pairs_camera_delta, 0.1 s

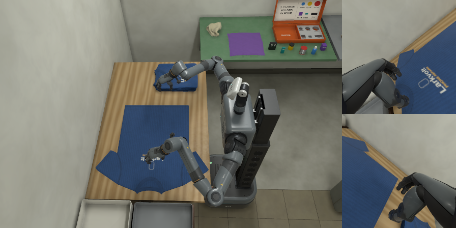R -40 -175 1990, 5 58 81, -100 0 6, 57, tips 17 9 124, 27 83 125, 6 82 125, -16 82 121. L -88 264 1715, 5 58 81, 100 0 -6, 56, tips 17 -10 124, 27 -83 125, 6 -82 125, -16 -82 121. Base. Camera 1758, -5 -58 -81

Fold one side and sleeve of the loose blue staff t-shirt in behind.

R: position x=+10 y=+19 z=+23 rotation rx=+0.1 ry=+0.1 rz=-0.1 grip=-2 thumb thumb_x=+0 thumb_y=-1 thumb_z=+0 index index_x=+0 index_y=+0 index_z=-1 middle middle_x=+0 middle_y=-1 middle_z=+0 ring ring_x=+0 ring_y=-1 ring_z=+0 | L: position x=+15 y=+23 z=+15 rotation rx=+0.0 ry=+0.1 rz=+0.0 grip=-10 thumb thumb_x=+0 thumb_y=-11 thumb_z=-1 index index_x=+0 index_y=+5 index_z=-1 middle middle_x=+0 middle_y=+4 middle_z=-1 ring ring_x=+0 ring_y=+1 ring_z=+0
